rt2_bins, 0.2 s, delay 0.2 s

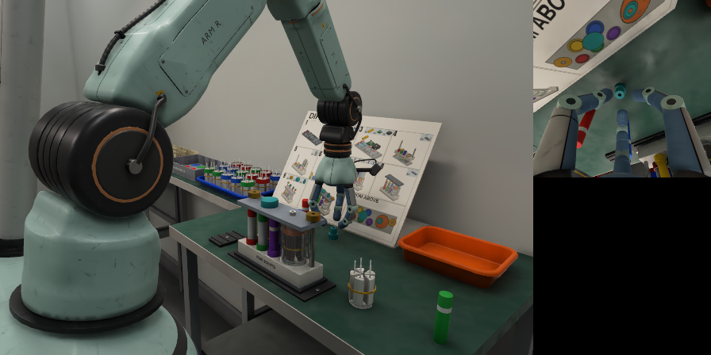R 481 76 49, 1 0 -100, -91 -41 -1, 32, tips 0 -24 146, 21 12 146, -21 12 147. Base. Camera -169 -441 360, 63 73 -25, 76 -65 0

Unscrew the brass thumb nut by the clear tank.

0 94 109 149 128 129 112 198 128 128 128 128 128 128 128 128 128 128 128 128
